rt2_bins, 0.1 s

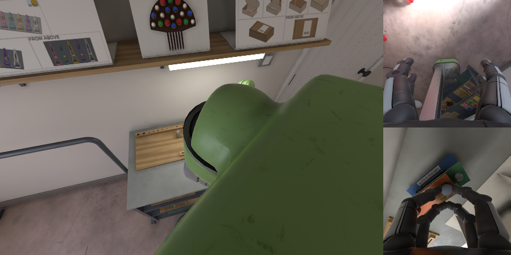R 133 -764 955, -1 0 -100, -98 21 1, 19, tips 18 -17 145, 18 18 146, -18 4 146, -18 -5 146. L 47 569 1060, 0 0 -100, 100 -9 0, 126, tips 18 74 147, 18 -74 147, -18 -74 147, -18 74 147. Base. Head -60 52. Camera 68 -67 1666, 31 -54 -78, -87 -50 0

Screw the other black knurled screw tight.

0 131 126 128 126 128 84 248 128 128 128 128 128 128 128 128 128 128 128 128 128 128 128 128 128 128 0 128 128 128 128 128 128 128 128 128 128 128 128 128 128 128 128 128
